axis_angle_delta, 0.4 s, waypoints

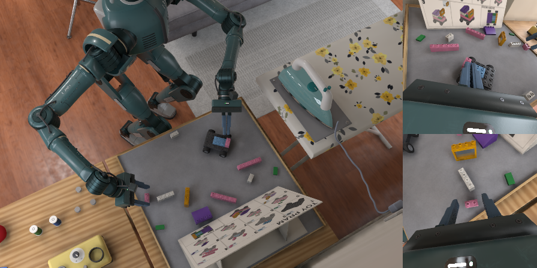R 417 -547 52, 53 36 -77, 56 -83 0, 54. L 548 -190 86, 45 -76 -47, -86 -51 0, 3. Base. Camera 779 -800 1391, -21 38 -90, 86 51 1

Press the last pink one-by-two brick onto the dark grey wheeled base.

right position: 0.1 0.0 -1.8; rotation: 0.93 0.37 0.08 0.5
left position: 0.0 0.0 0.0; gripper: 0.7
base: 0.0 0.0 0.0
